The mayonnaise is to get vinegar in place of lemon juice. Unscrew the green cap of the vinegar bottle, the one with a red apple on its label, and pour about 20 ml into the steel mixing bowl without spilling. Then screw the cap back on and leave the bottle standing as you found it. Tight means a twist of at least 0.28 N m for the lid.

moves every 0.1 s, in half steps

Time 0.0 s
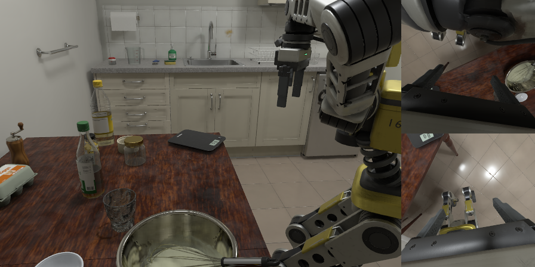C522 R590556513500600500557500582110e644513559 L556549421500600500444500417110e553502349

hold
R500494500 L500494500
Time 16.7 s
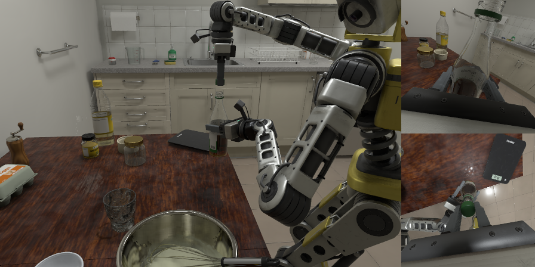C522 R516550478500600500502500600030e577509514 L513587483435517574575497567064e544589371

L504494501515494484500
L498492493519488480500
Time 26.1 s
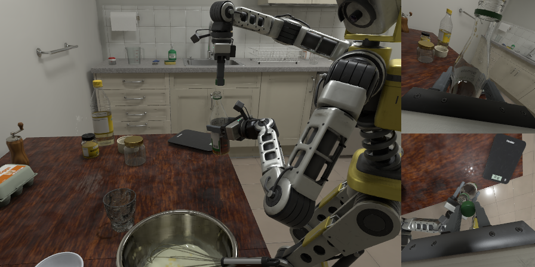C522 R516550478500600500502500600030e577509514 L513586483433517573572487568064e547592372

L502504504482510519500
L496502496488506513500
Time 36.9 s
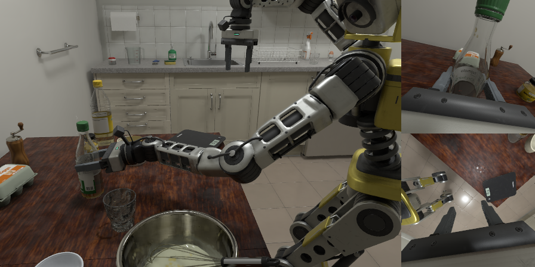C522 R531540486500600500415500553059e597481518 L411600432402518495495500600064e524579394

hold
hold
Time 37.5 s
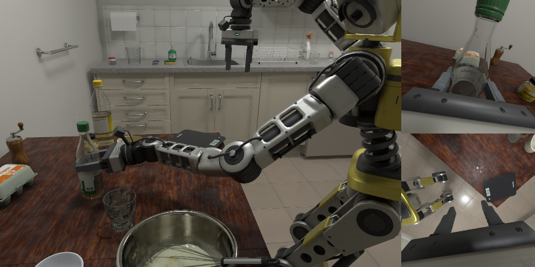C522 R531540486499600500415500553059e597481518 L411600432402518495495500600064e524579395

L500502500501500501526
hold
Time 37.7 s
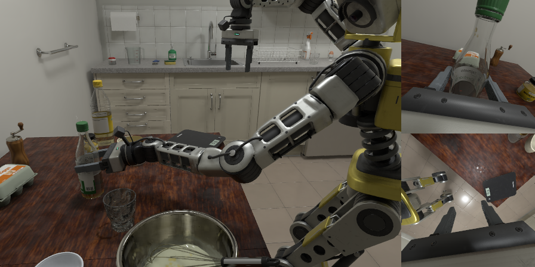C522 R531540486499600500415500553059e597481518 L411600432402517495495500600087e524579395

L500502500500500500500
hold
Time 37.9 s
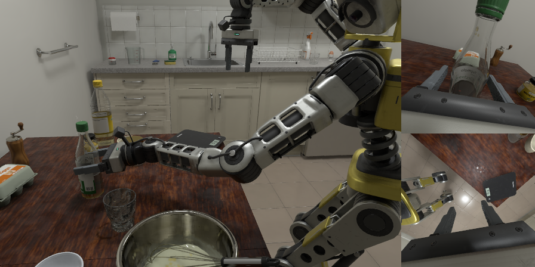C522 R531540486499600500415500553059e597481518 L411600432402517495495500600090e524579395

L506498500500500500520
L524494501
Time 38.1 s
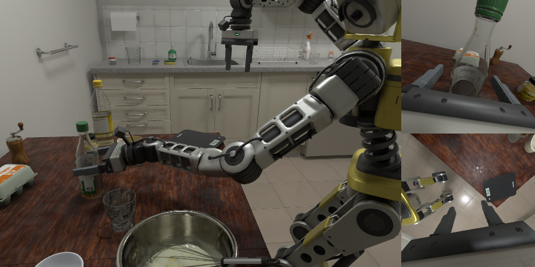C522 R531540486499600500415500553059e597481518 L412600433402517495495500600110e524579394

L545490502
L567484502
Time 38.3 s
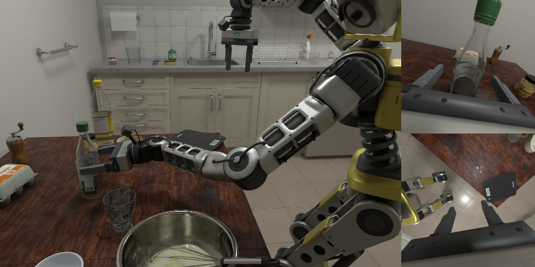C522 R531540486499600500415500553059e597481518 L418598433402517495495500600110e526581390

L581476505
L585470503
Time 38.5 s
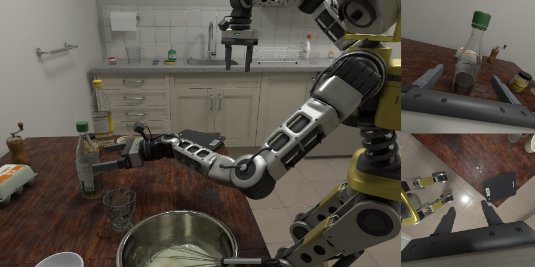C522 R531540486500600500415500553059e597481518 L427596433402517495495500600110e529582384

L584462502
L578458502
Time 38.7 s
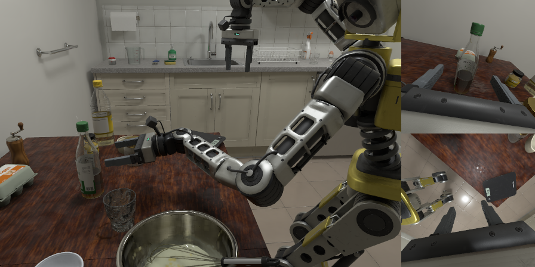C522 R531540486500600500415500553059e597481518 L436591434402517496495500600110e532583379

L565458504
L545464502
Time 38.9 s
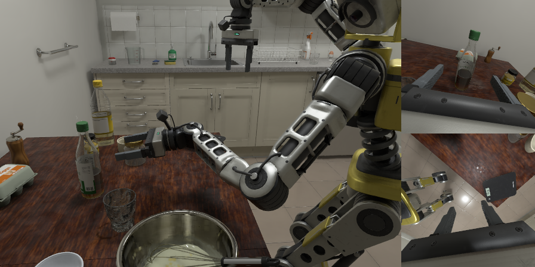C522 R531540486500600500415500553059e597481518 L442587434402517496496500600110e533583375

L527476501e508504494
hold
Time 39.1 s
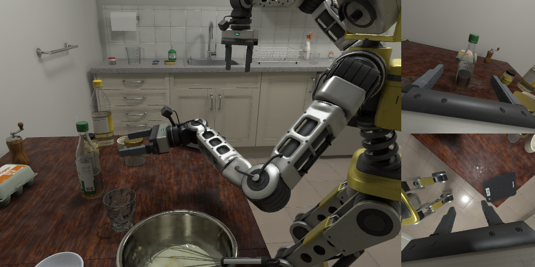C522 R531540486499600500415500553059e597481518 L445585434402517495495500600110e534583374

L503498503
hold
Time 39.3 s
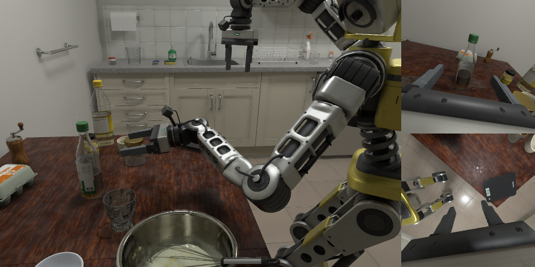C522 R531540486499600500415500553059e597481518 L445585434402517495495500600110e534584375

hold
hold
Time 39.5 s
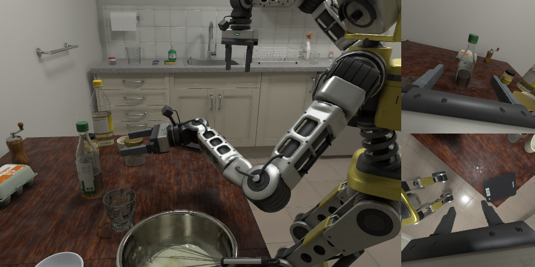C522 R531540486499600500415500553059e597481518 L445585434402517495495500600110e534584375

hold
hold
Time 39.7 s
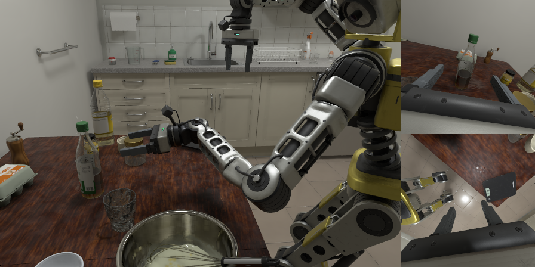C522 R531540486499600500415500553059e597481518 L445585434402517495495500600110e534584375

hold
hold
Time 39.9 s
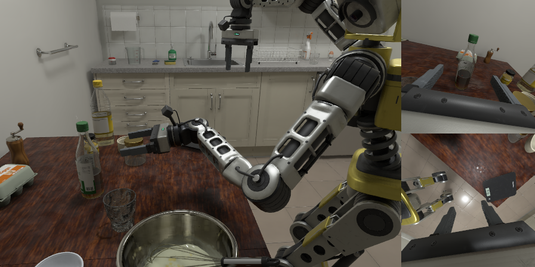C522 R531540486499600500415500553059e597481518 L445585434402517495495500600110e534584375

hold
hold
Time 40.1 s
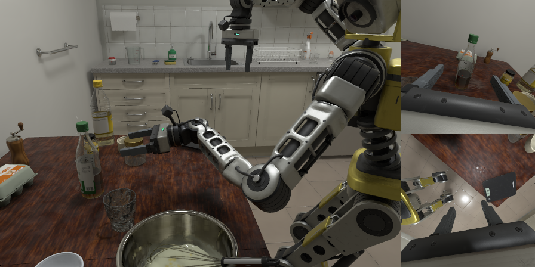C522 R531540486499600500415500553059e597481518 L445585434402517495495500600110e534584375

hold
hold
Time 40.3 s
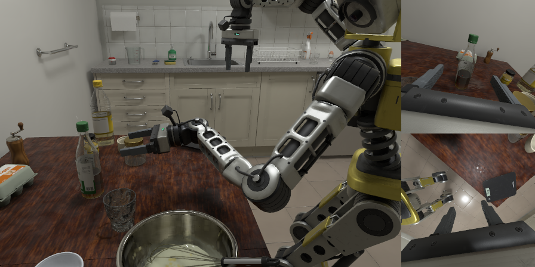C522 R531540486499600500415500553059e597481518 L445585434402517495495500600110e534584375

hold
hold
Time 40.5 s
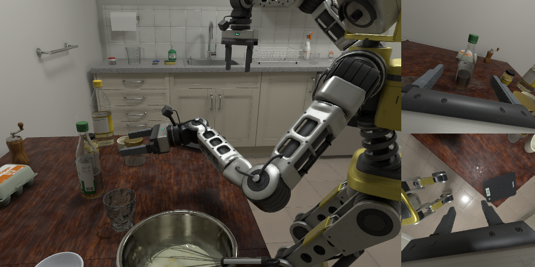C522 R531540486499600500415500553059e597481518 L445585434402517495495500600110e534584375

done
